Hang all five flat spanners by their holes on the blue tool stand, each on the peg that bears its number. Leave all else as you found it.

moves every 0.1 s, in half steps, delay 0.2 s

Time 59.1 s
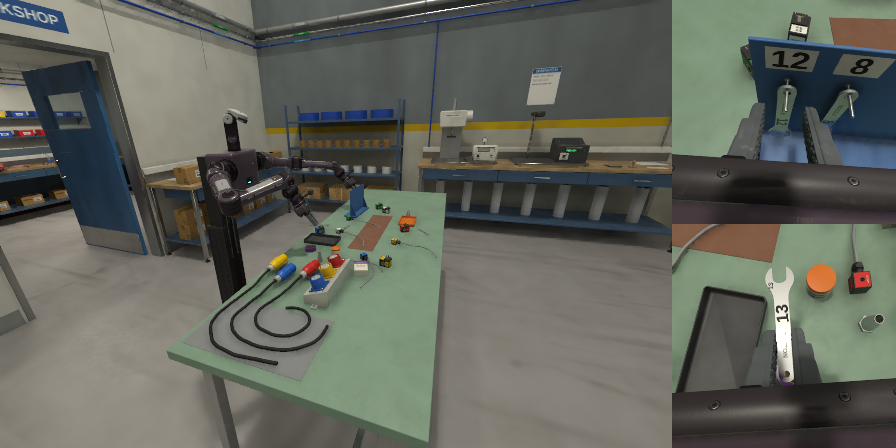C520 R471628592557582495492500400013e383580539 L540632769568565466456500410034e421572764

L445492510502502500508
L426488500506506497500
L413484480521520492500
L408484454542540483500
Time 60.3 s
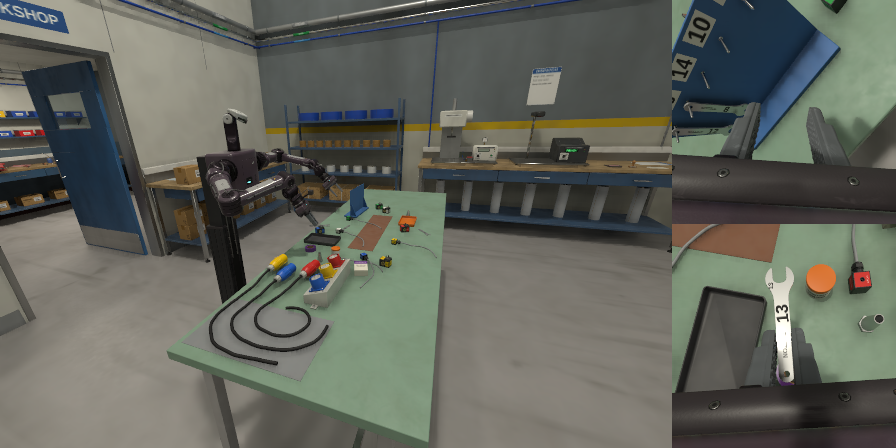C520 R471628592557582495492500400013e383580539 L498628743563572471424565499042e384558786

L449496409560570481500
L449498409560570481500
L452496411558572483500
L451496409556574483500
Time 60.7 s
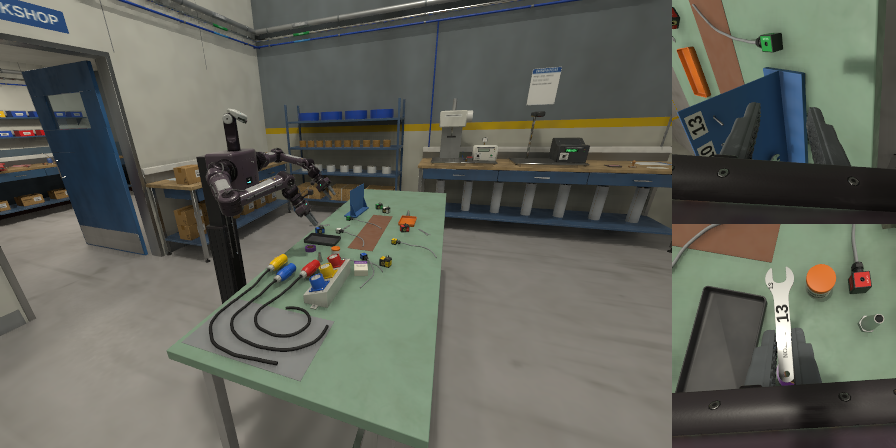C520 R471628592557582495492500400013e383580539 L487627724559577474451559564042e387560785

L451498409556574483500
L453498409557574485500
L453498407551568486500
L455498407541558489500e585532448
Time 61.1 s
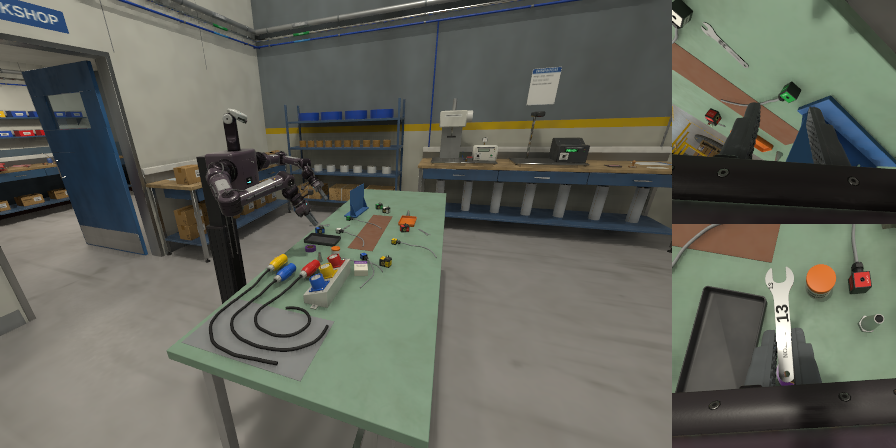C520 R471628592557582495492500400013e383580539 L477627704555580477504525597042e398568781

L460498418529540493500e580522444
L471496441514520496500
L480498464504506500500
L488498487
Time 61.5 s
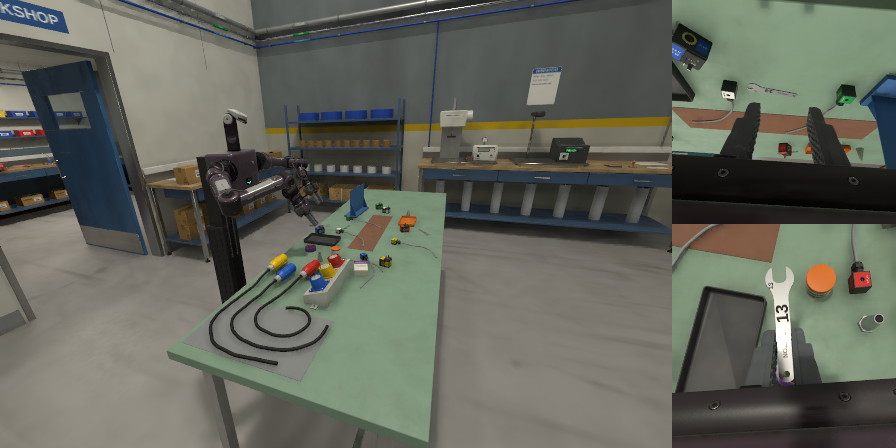C520 R471628592557582495492500400013e383581539 L468627684552583479542497591042e413574770

hold
hold
hold
hold
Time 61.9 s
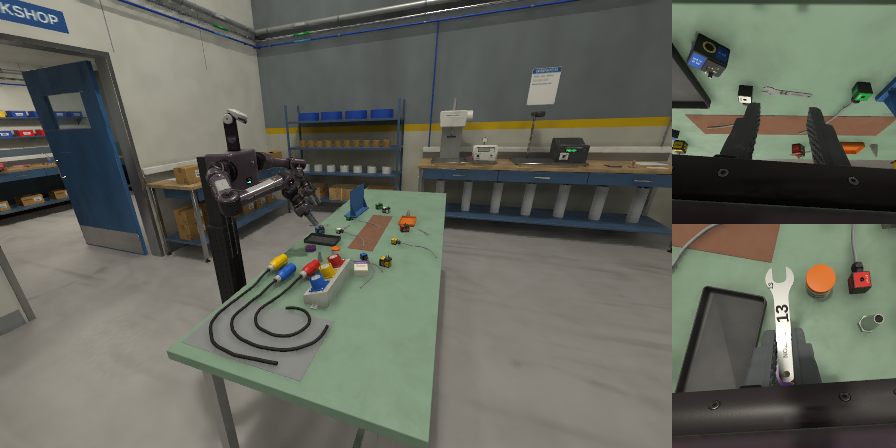C520 R471628592557582495492500400013e383581539 L467626682552583479542496591042e415574769

hold
L500500502
hold
hold
hold
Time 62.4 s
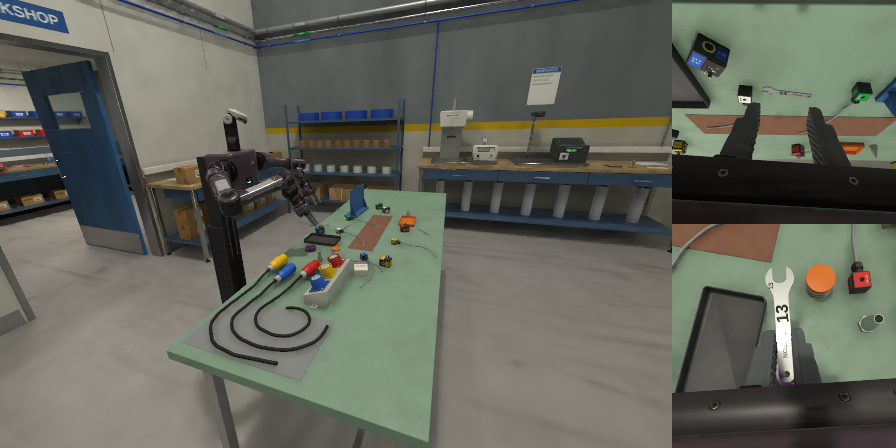C520 R471628592557582495492500400013e383581539 L467627683552583479542497591042e415574769

B501502498
B503507492
B506514484
B509523474
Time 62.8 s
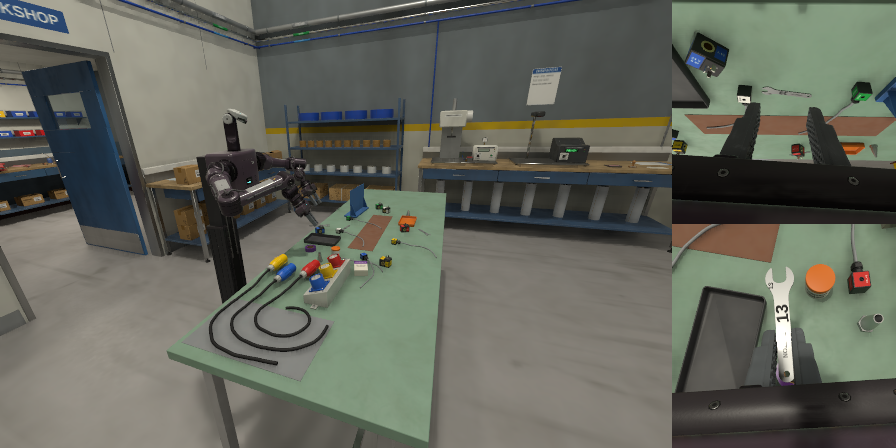C520 R470628591557582495491500400013e383581540 L468626682552583479543496590042e417574769

B513531465
B516538457
B519544450
L500500502 B522549443
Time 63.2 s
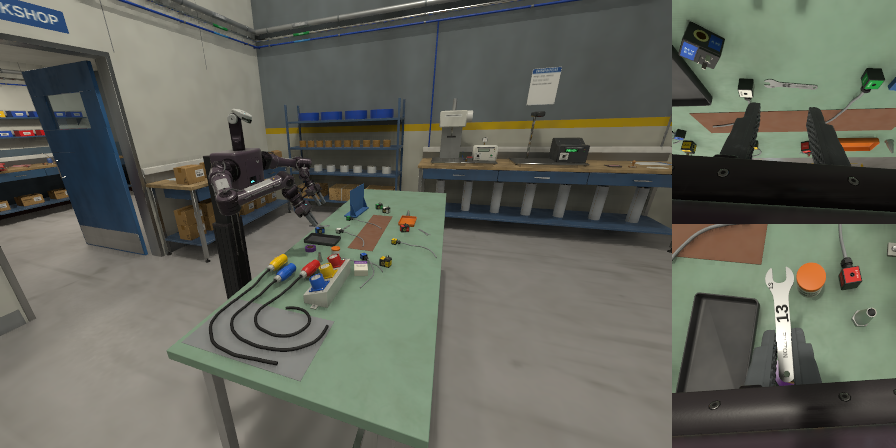C520 R471628590556582488479500402013e379581548 L479627680549583472554497584042e435574773

B525553437
B527557433
B528560429
B529562427
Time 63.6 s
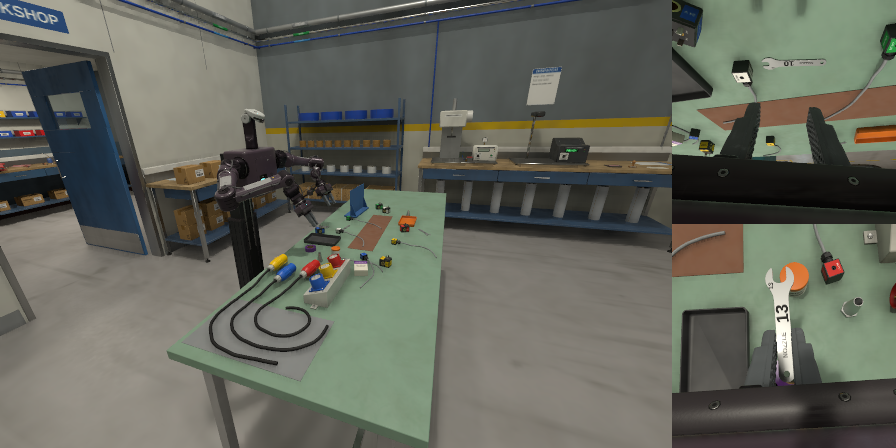C520 R470628587552582478460500408013e372581563 L496627674542583463569497572042e470574773

B529563426
B529562427
B529561428
B528559431
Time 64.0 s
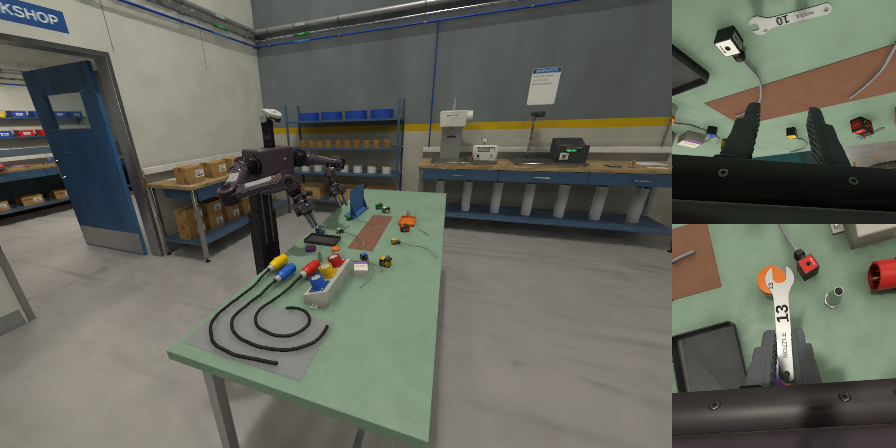C520 R469628584547582468443500418013e368581583 L512627665534583456582497557042e510574765

B526556435
B523551440
B521546445
B518541452
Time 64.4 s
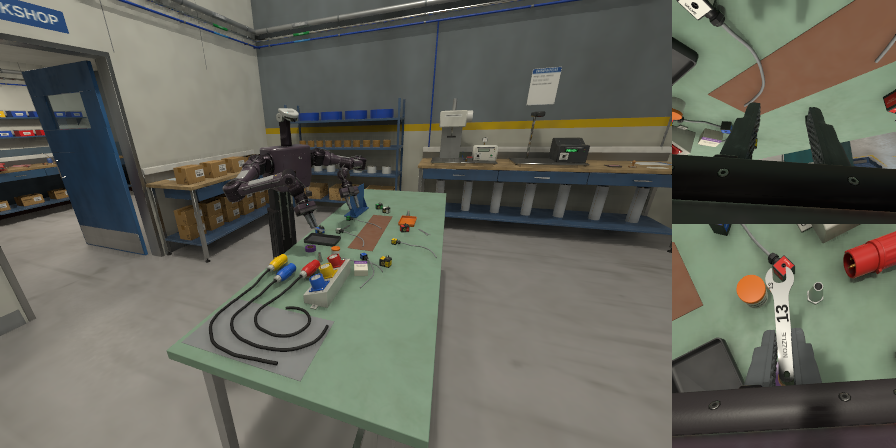C520 R468628581538582458426500433013e368581600 L528627650523583449593497538042e544574751

B515534460
B511527469
B508519478
B504511487
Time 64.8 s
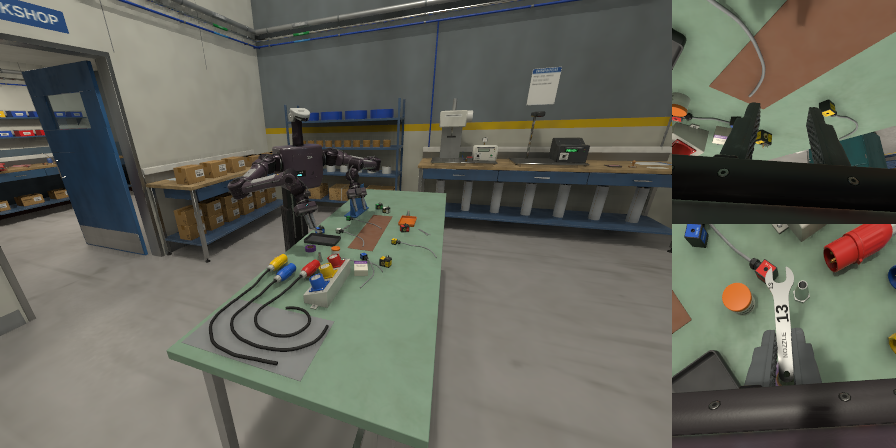C520 R467628580534582454419500441013e370581611 L533627642518583447596497528042e564574738

hold
hold
hold
hold
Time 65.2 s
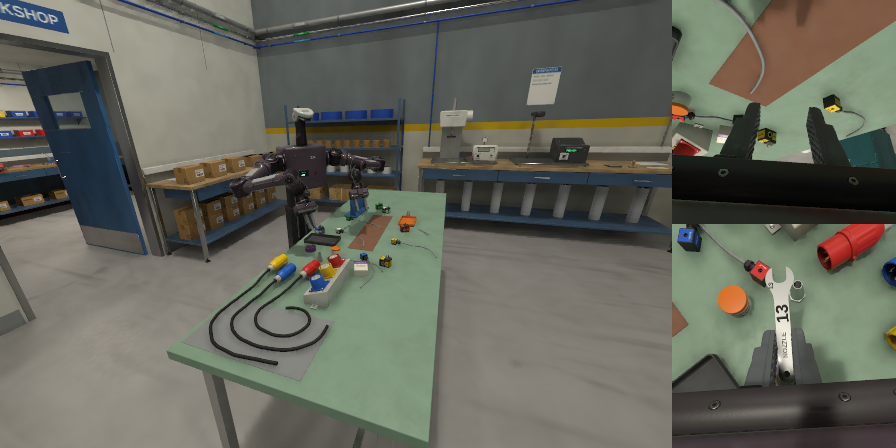C520 R466628580533582453418500443013e370580613 L534627641517583447597497526042e567574736

hold
hold
hold
hold
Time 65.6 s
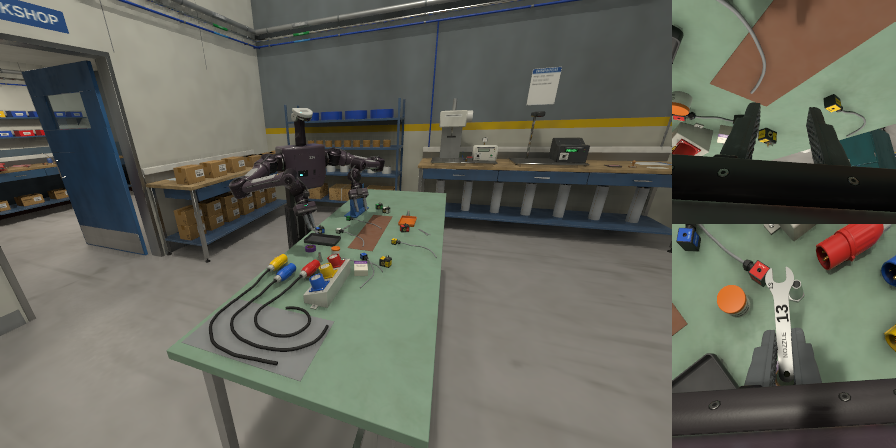C520 R466628579533582454418500443013e370581613 L534627640517583447597497526042e567574736

hold
hold
L523498503
L549498506
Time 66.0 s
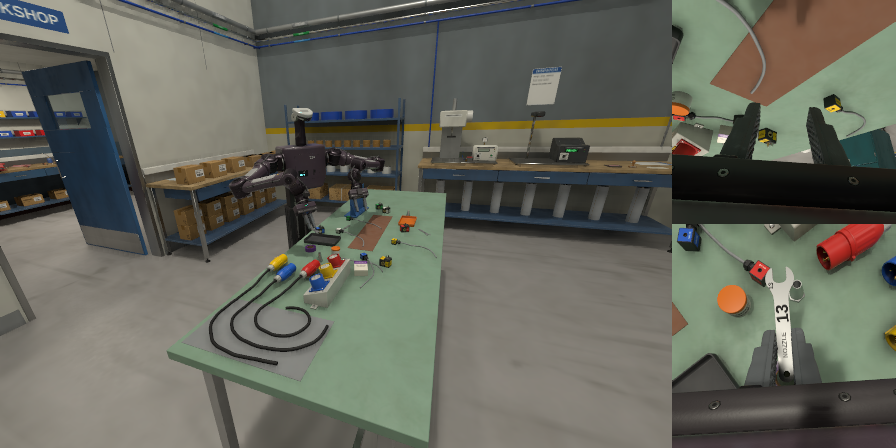C520 R466628579533582453418500443013e370581613 L534627640517583447597497525042e567574736

L582498511498500500500
L606498512
L620498514496502500500
L622498512
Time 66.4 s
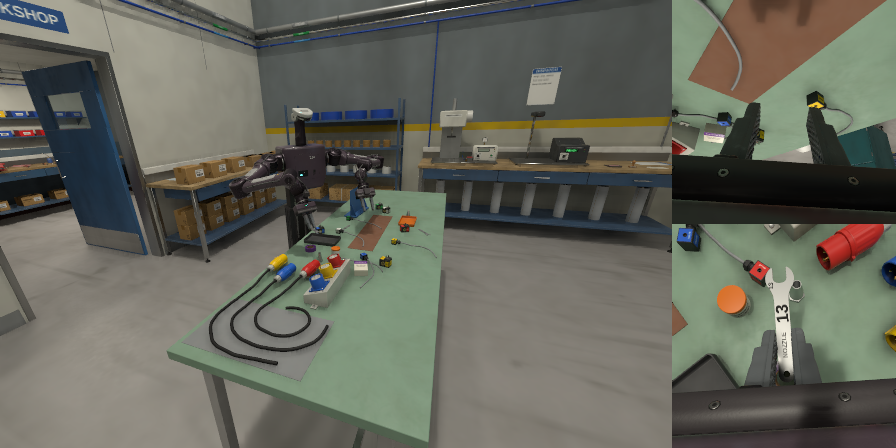C520 R466628580533582453418500443013e370581613 L554627642517582446597497525042e567570748

L622500512496502500500
L624504512496502500500
L624506512496502500500
L620512512496502500500
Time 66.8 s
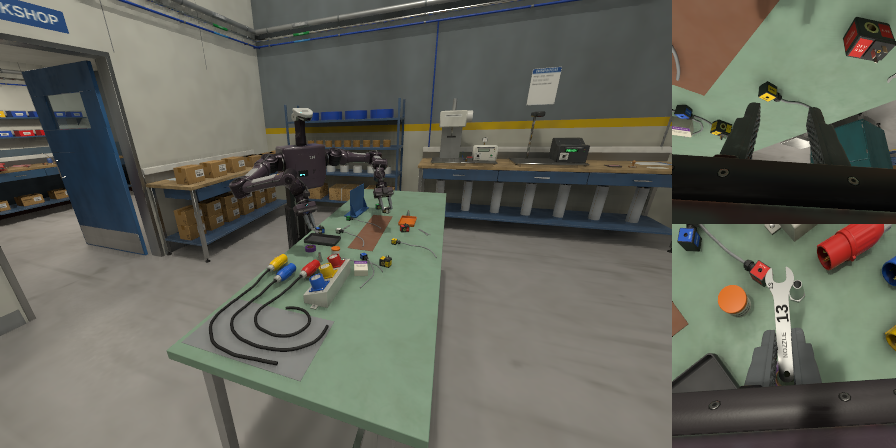C520 R466628580533582453418500443013e370581613 L578627644515581444597498524042e565566758

L618518513496502500500
L618526513496502498500
L610542512496500498500
L598556511496500500500
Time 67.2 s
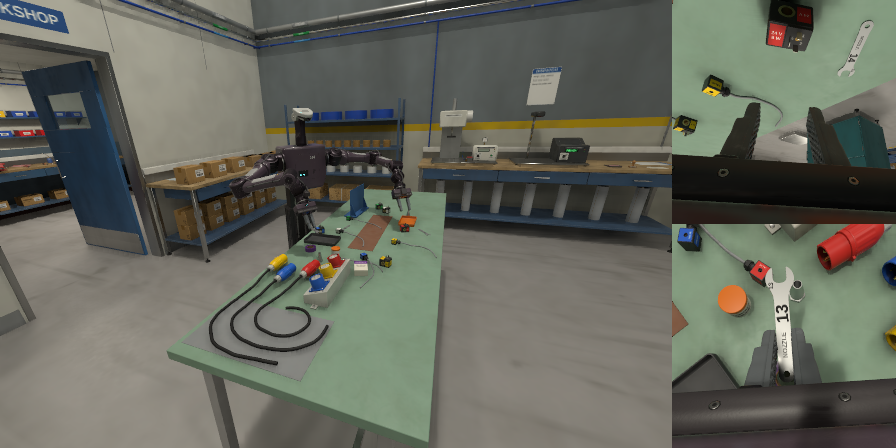C520 R466628580533582453418500443013e370581613 L605632647514580441598500522042e565568756

L569564508
L541562505
L516550502
L504532502500500498500
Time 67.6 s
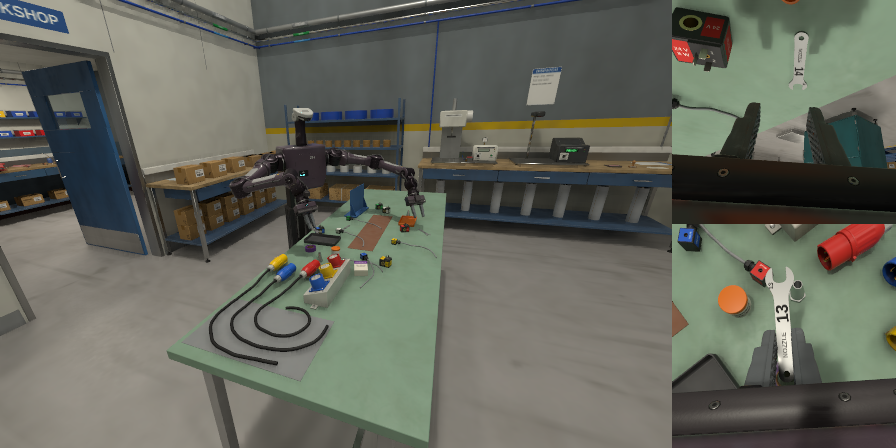C520 R467628580533582453418500443013e370581613 L622645648513579440598501522042e566574748

L498516502
hold
hold
hold
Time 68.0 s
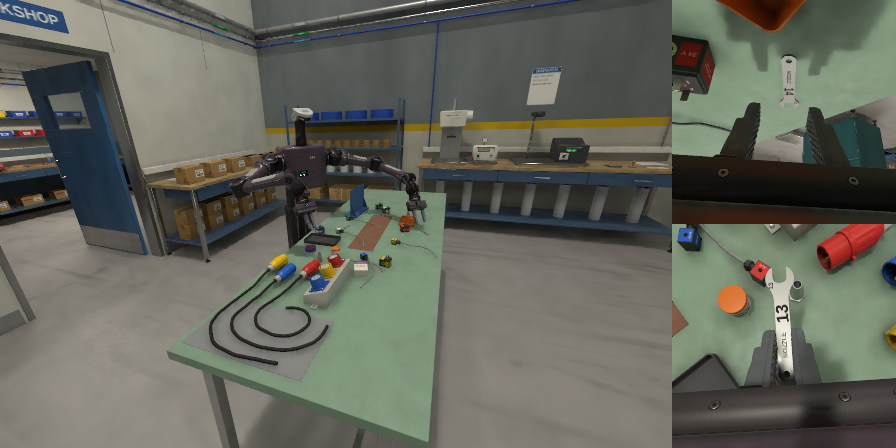C520 R466628580533582453418500443013e370581613 L623650649513579440598500521042e566576746

hold
L496496500
L494494501
hold
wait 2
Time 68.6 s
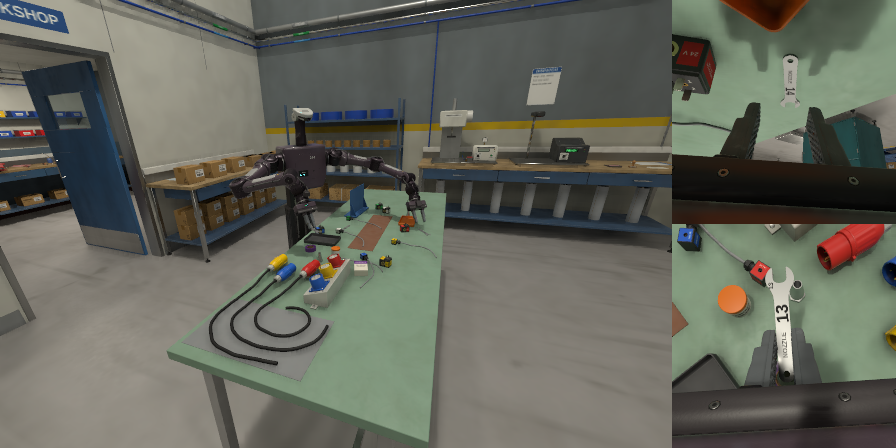C520 R466628580533582453418500443013e370581613 L623650648513579440598500522042e566576746

L503512494500500500486
L507524487
L506534483
L506536483
L503532488
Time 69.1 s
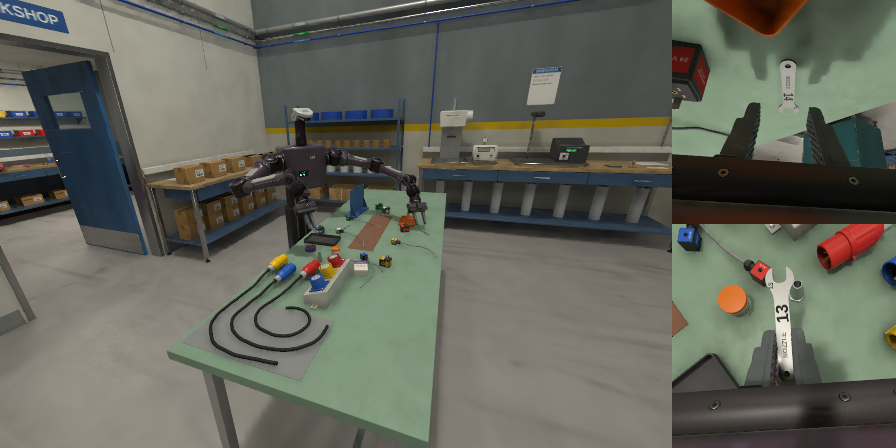C520 R467628580533582453418500443013e370581613 L624656645513579440598500521033e566578742

L500524496
L498518500
L496512500
hold
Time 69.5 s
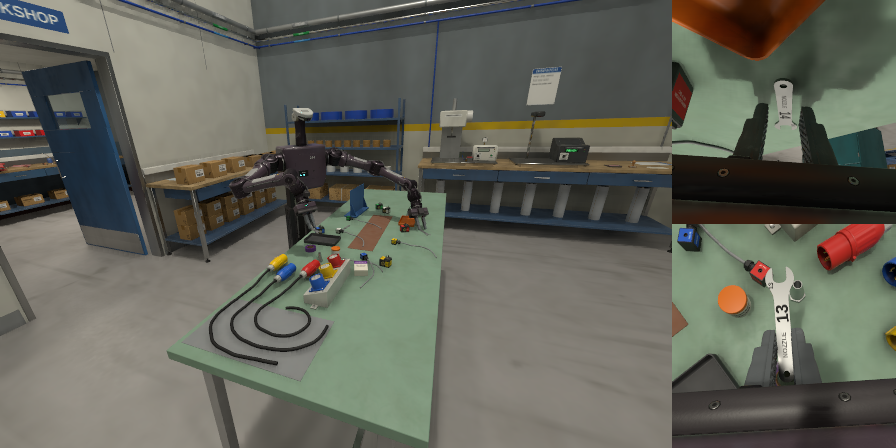C520 R466628580533582453418500443013e370581613 L625661644513579440598500521028e565581737

hold
L496500502500500500472
hold
hold
hold
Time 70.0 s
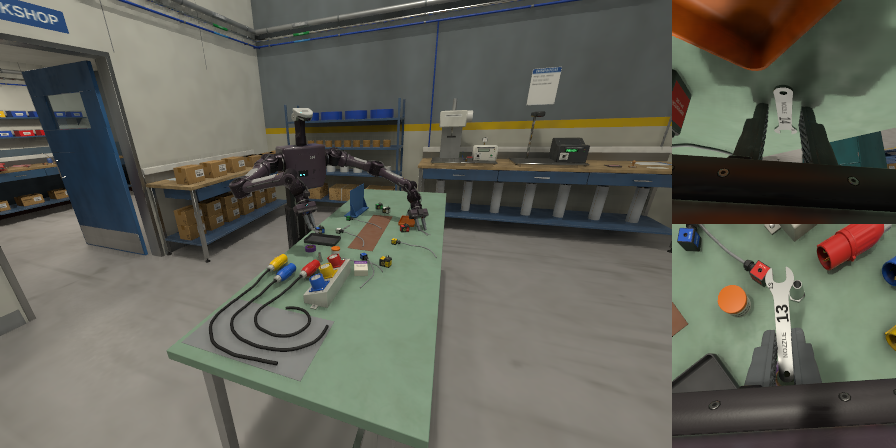C520 R466628580533582453418500443013e370581613 L625662644513579440598500522023e565582737

hold
hold
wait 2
L496488500
L496472500
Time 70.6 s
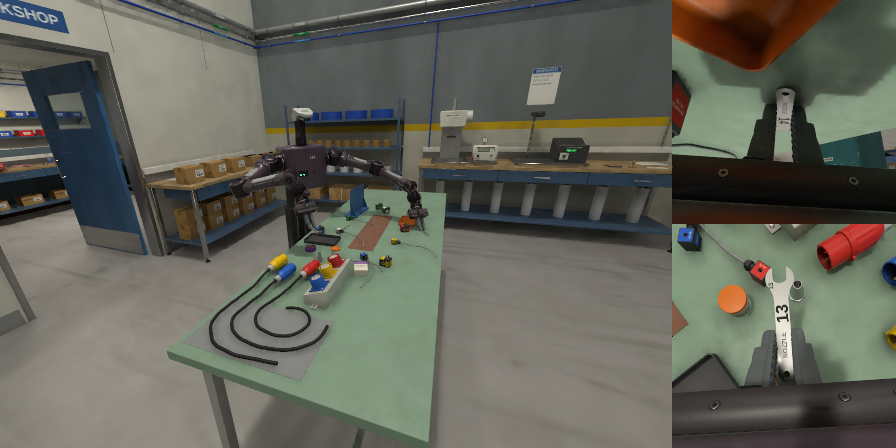C520 R466628580533582453418500443013e370581613 L625662644513579440598500521013e565582737

L496448498
L490428497500498502500
L479408494498484514500e506466517
L466394488491466527500e507466523
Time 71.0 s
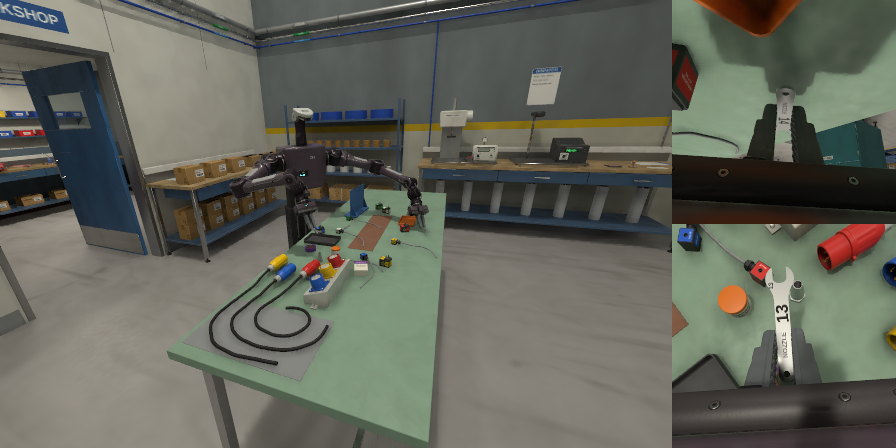C520 R467628580533582453418500443013e370581613 L624652644513579440597501522013e566578740

L458396483487446544500
L451404479484432556500
L445414474483428560500
L440420473483426562500
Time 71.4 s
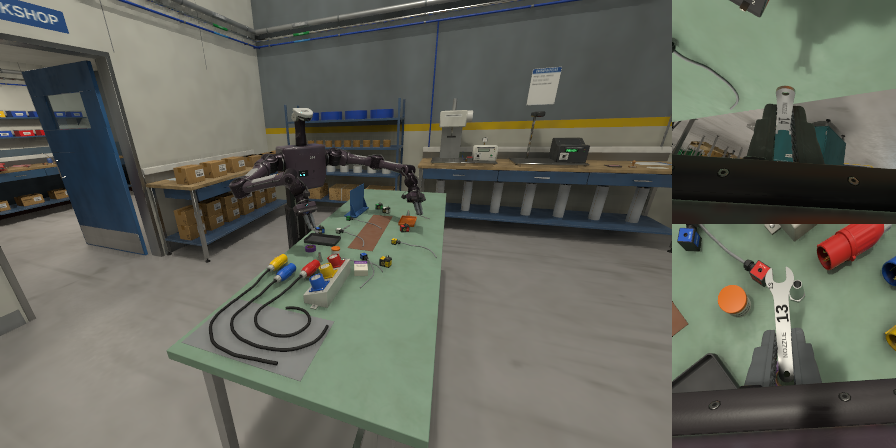C520 R466628580533582453418500443013e370581613 L615628639513577437571537559013e567572746

L434424471483426562500
L430428470483426564500
L426432468483428564500
L424436466483430564500
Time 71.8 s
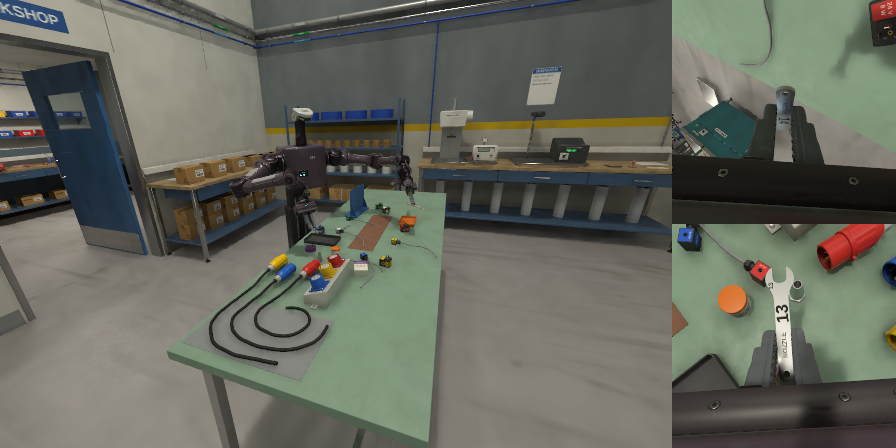C520 R466628580533582453418500443013e370581613 L603614634513575435515563576013e567571748

L421438465483430566500
L421440465484428568500
L419444465484430568500
L417446463484430568500
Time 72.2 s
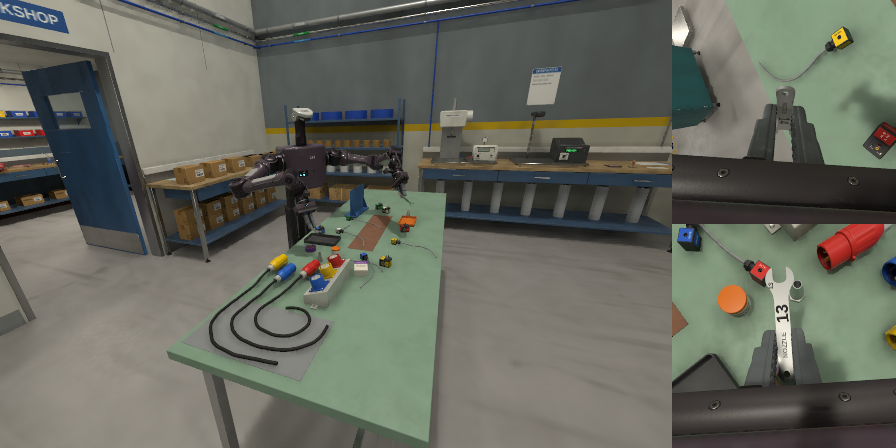C520 R466628580533582453418500443013e370581613 L586601626512572432445562556013e567573742

L415448463484430568500e500504444
L415450463483434566500e502482451
L413450464485442562500e502464449
L416452465490452551500e502458447
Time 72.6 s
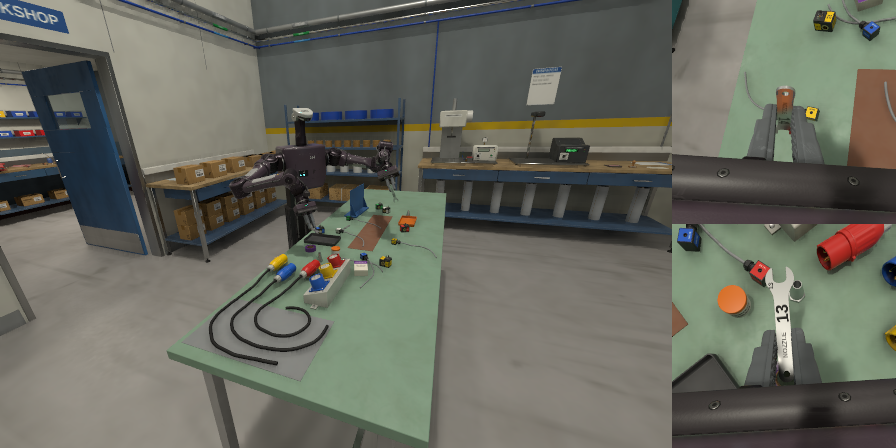C520 R466628579533582453418500443013e370581613 L566588616512569429402521504013e567573733

L432462472493470531500e498460452
L454476481496488515500e496472466
L475488493e498484486
Le499498494
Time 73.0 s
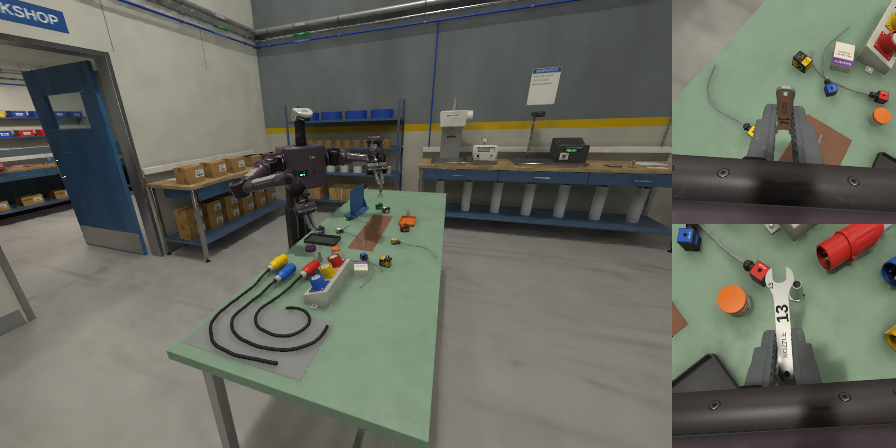C520 R466628579533582453418500443013e370581613 L554582611511569428401501485013e567565724

L500498504500500500500
hold
hold
hold
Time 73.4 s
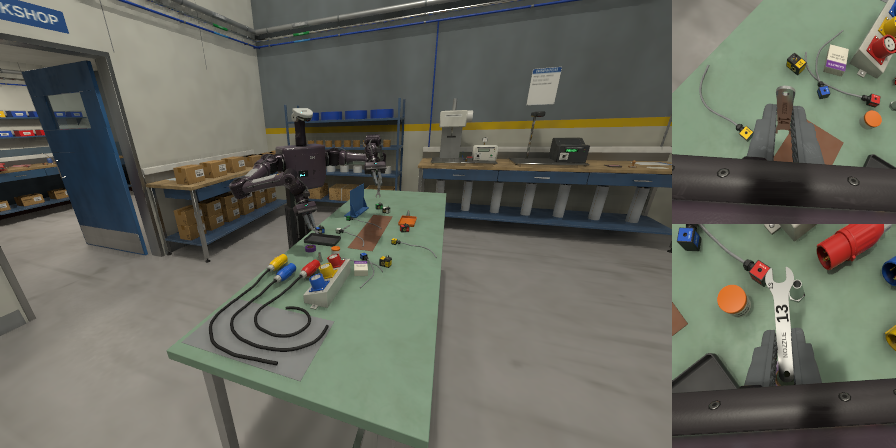C520 R466628579533582454418500443013e370581613 L553581610511569428401500485013e567565723

hold
hold
L500500504
hold
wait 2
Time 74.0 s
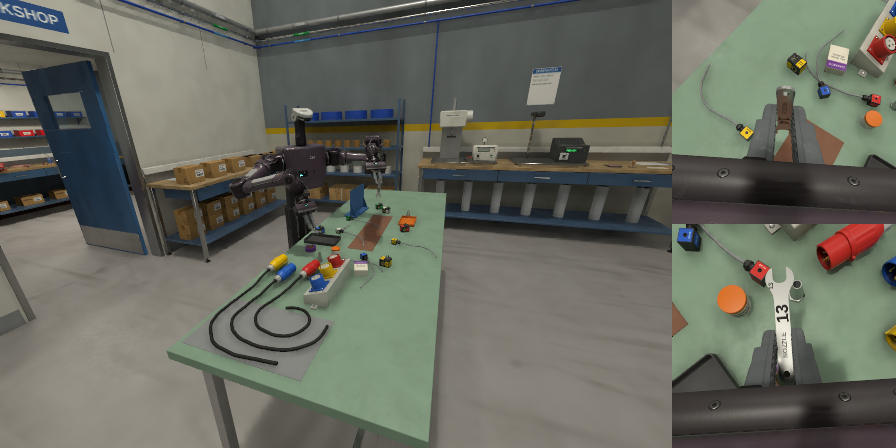C520 R466628580533582453418500443013e370581613 L554582611511569428401500485013e567565724

B498500502
B494499509
B487498519
B480497529
B474497538
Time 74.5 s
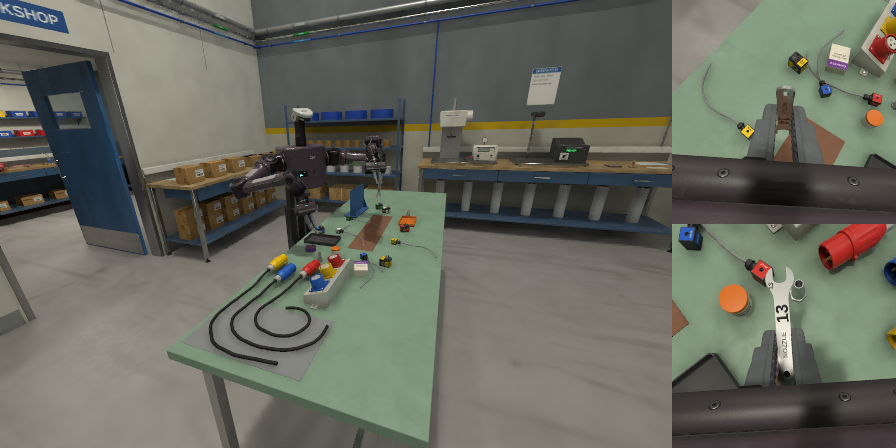C520 R468628581534582454419500441013e372581613 L555582614512569429401500483013e566565730

B468496547
B463494555
B458493562
B455492567
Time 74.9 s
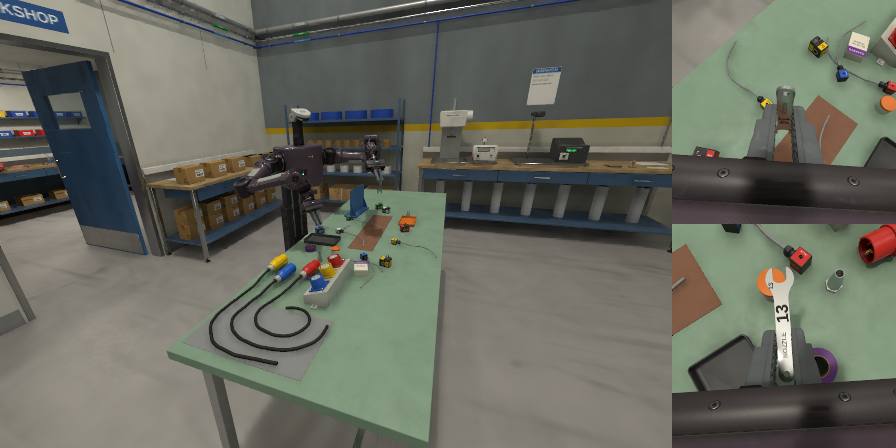C520 R478628596539582459427500431013e379581616 L560582640521569430404500471013e555565758

B451492572
B449491576
B447490579
B446490580
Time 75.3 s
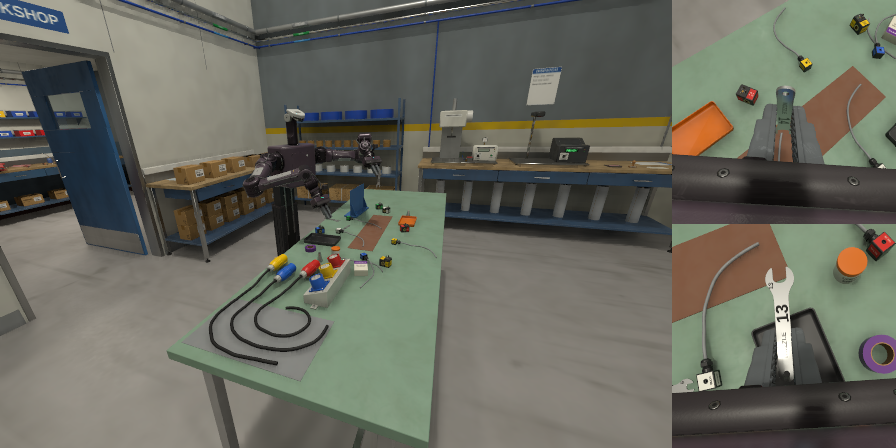C520 R490628623547582468443500418013e389581622 L561582683535569436412500452013e530565799

B447491579
L496498496500498500500 B448491578
B449491575
B452491571
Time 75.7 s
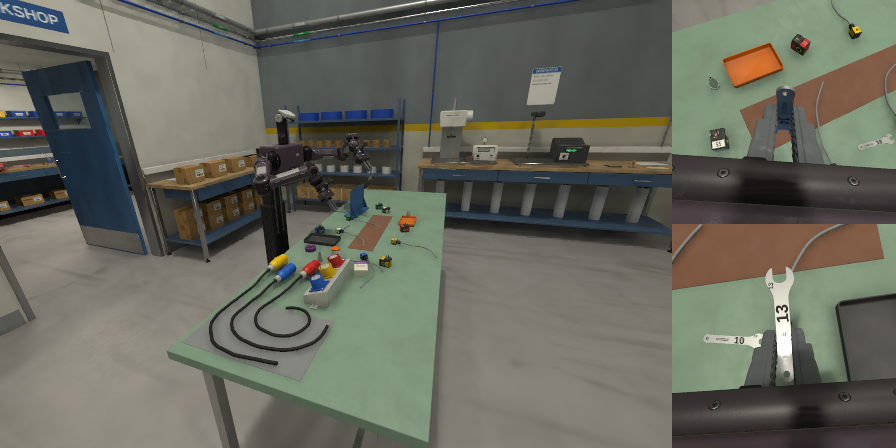C520 R496627657553582480465500406013e399581632 L551582733550568447427500432013e493565837

B455492567
B460493560
L498498498 B464495553
B470496545
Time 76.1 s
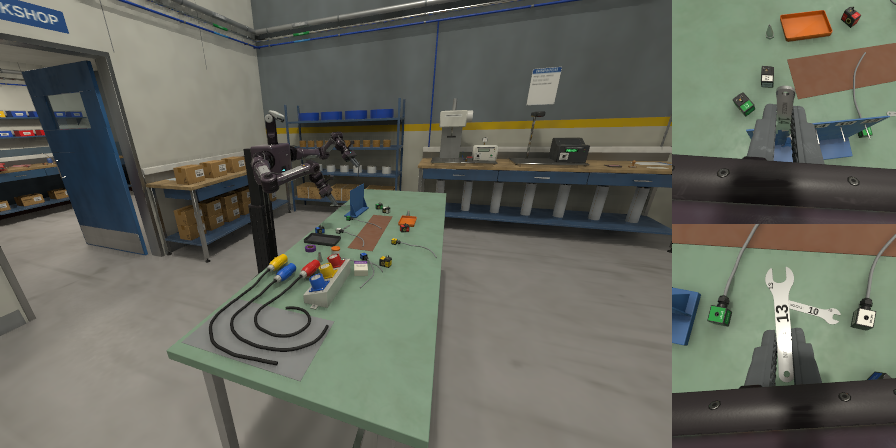C520 R495627687556582492486500401013e405581641 L532582772560568459444500417013e455565861

B476496536
B482497527
B488499517
B495500507
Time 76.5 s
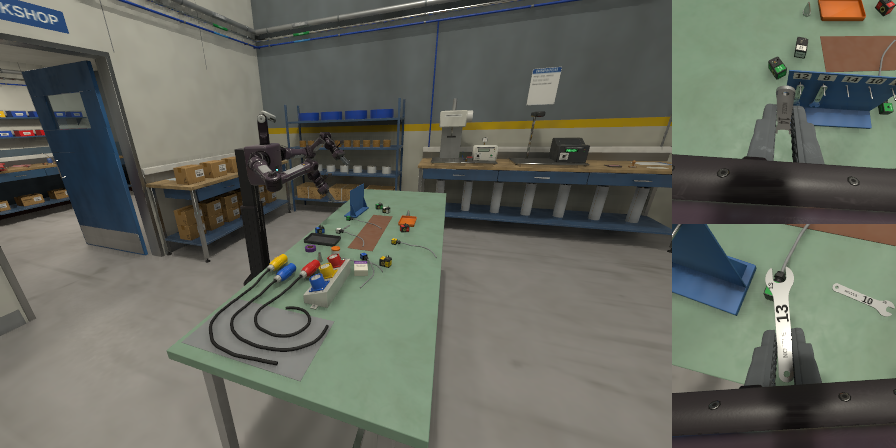C520 R491627705557582499498500400013e408581647 L517582794565568467455500411013e432565871

hold
hold
hold
hold
